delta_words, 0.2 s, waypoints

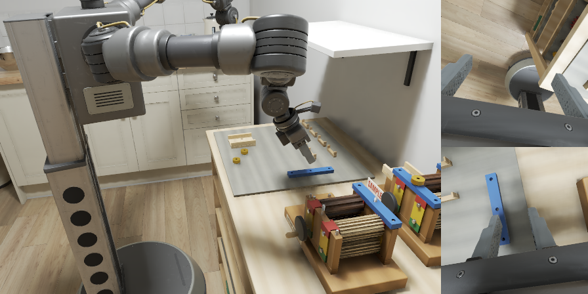R 230 475 841, 49 87 6, 14 0 -99, 38. L 19 355 1444, 0 100 0, 32 0 -95, 110. Base. Camera 575, -2 46 89, 100 5 0

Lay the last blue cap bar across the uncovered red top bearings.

R right 3 down 34 away 39 tipaway 0 L left 1 near 1 B500500500
